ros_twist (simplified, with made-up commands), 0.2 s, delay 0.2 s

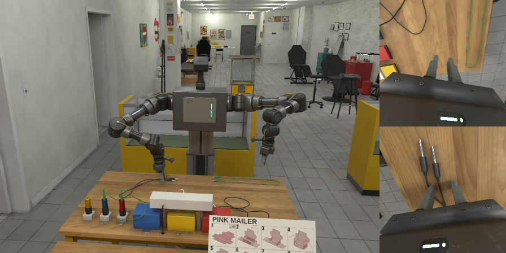R 302 -220 15, -1 16 -99, 100 4 0, 39. L 420 388 203, -4 -14 -99, -94 34 0, 23. Base. Camera 2122 126 943, -95 -9 -30, -10 100 0

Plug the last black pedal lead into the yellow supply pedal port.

right_twist: {linear: {x: -0.004, y: 0.057, z: 0.002}, angular: {x: 0.50, y: 0.02, z: -0.02}}
right_gripper: {position: 0.039}
left_twist: {linear: {x: 0.000, y: 0.000, z: 0.000}, angular: {x: 0.00, y: 0.00, z: 0.00}}
left_gripper: {position: 0.023}
cmd_vel: {linear: {x: 0.000, y: 0.000}, angular: {z: 0.00}}
